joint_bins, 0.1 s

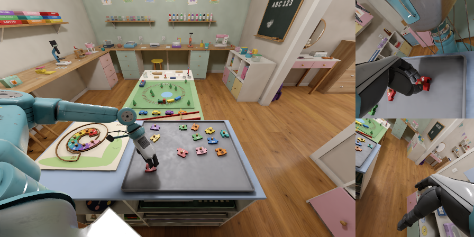R joints 87 122 -43 121 111 -78 8, 311 -481 352, 0 0 -100, 100 0 0, 96, tips 15 -12 123, 21 106 124, 4 106 125. L joints 98 79 -112 119 116 -54 -78, 348 281 46, 0 0 -100, 18 98 0, 16, tips 16 -31 124, 24 -62 126, 7 -62 126. Torso joints 227. Base. Head 29 41. Camera 175 42 530, 66 37 -65, 49 -87 0

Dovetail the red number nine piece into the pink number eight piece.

128 128 128 128 128 128 128 255 128 128 128 128 128 128 128 128 128 126 126 127 126 128 130 127 17 128 126 128 128 130 128 128 130 128 128 128 128 128 128 128
